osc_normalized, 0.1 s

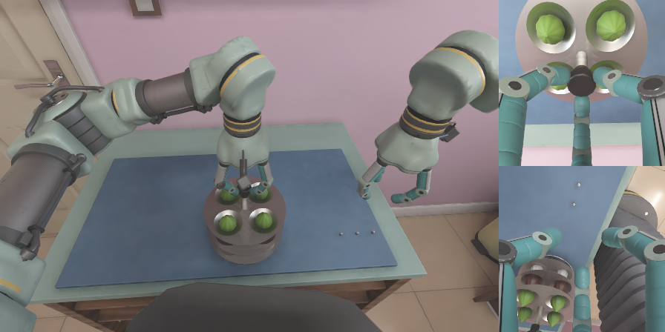R 423 -235 228, 0 1 -100, -99 11 0, 47, tips 0 -31 147, 27 15 147, -27 16 147. L 423 36 216, 0 0 -100, -58 81 0, 27, tips 0 21 146, 19 -11 147, -19 -11 146. Base. Camera 107 4 604, 69 5 -72, 7 -100 0

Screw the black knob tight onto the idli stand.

[0.000, 0.000, 0.000, 0.000, 0.000, 0.000, 0.34, 0.000, 0.000, 0.000, 0.000, 0.000, 0.000, 0.000, 0.000, 0.000, -0.003, -0.002, -0.007, 0.000, 0.000, 0.000, 0.84, 0.000, 0.026, 0.000, 0.015, -0.010, -0.005, -0.014, -0.010, -0.006, 0.000, 0.000, 0.000]
